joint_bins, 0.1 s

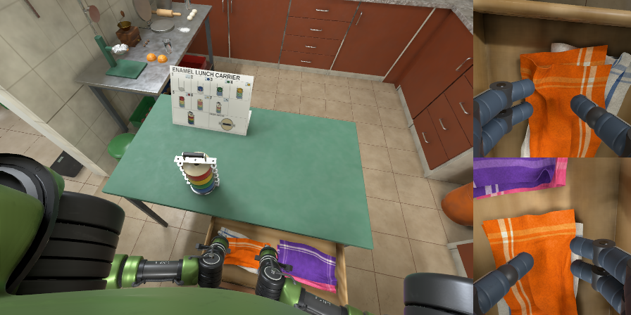R joints -78 -36 117 -41 -76 -93, 180 -80 780, 0 0 -100, -100 1 0, 32, tips 0 -25 145, 12 24 146, -12 24 146. L joints -77 -38 118 -41 -74 -94, 182 96 780, 0 0 -100, 100 0 0, 32, tips 0 25 145, 12 -24 147, -12 -24 147. Torso joints 679. Base. Camera 98 14 1670, 52 11 -85, 21 -98 0

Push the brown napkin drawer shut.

132 128 130 129 129 123 65 128 128 128 128 128 128 128 128 128 132 128 130 129 130 124 66 128 128 128 128 128 128 128 128 128 128 128 128 128
